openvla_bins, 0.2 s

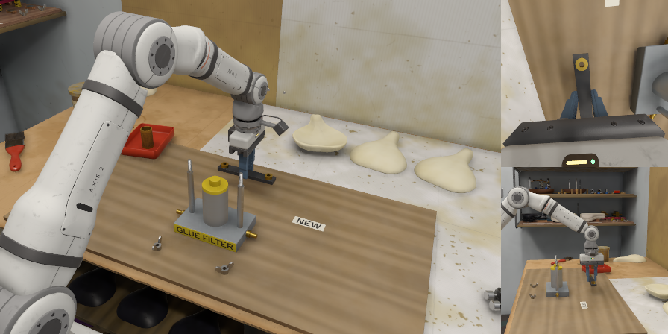R -10 8 1084, -3 84 54, -40 49 -78, 25. Base. Camera 657, 3 -84 -54

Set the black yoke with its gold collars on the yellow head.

129 97 109 128 128 128 35 128 128 128
